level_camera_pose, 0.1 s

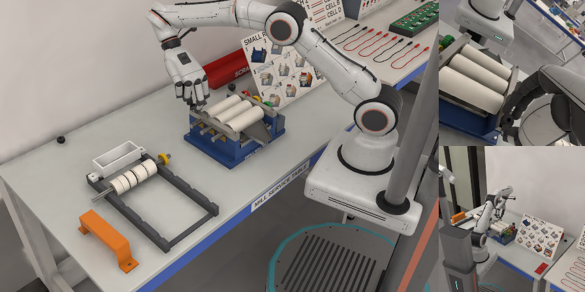R -88 816 1245, 0 100 0, 61 0 -80, 18, tips 19 47 175, 34 86 177, 9 87 177, -14 60 79, -31 59 72. Base. Camera 1762, 0 63 78, 100 0 0
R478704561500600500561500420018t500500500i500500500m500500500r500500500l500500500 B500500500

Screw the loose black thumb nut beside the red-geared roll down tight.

R478704561500600500560500420019i500501500m500502500l501500500
